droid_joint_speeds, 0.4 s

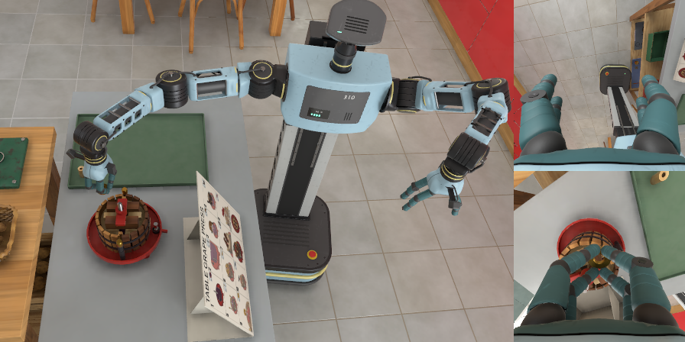R joints 76 79 -64 51 -100 98 -14, 399 -675 213, 0 0 -100, -96 28 0, 0, tips 21 -6 130, 19 10 131, -19 7 131, -19 -8 131. L joints 141 37 -123 81 127 -98 125, 489 228 413, 0 0 -100, 0 -100 0, 112, tips 19 66 131, 19 -66 131, -19 -66 131, -19 66 131. Torso joints 735. Base. Camera 1238 -321 1453, -61 6 -79, -4 99 11

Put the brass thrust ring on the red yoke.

[0.19, -0.16, -0.13, 0.16, 0.00, 0.10, 0.54, 1.00, 0.000, 0.000, 0.000, 0.000, 0.000, 0.000, 0.000, 0.000, 0.000, 0.000, 0.000, 0.000, 0.00, 0.00, 0.00, 0.00, 0.00, 0.00, 0.00, 0.00, 0.000, 0.000, 0.000, 0.000, 0.000, 0.000, 0.000, 0.000, 0.000, 0.000, 0.000, 0.000, 0.000, 0.000, 0.000, 0.000]
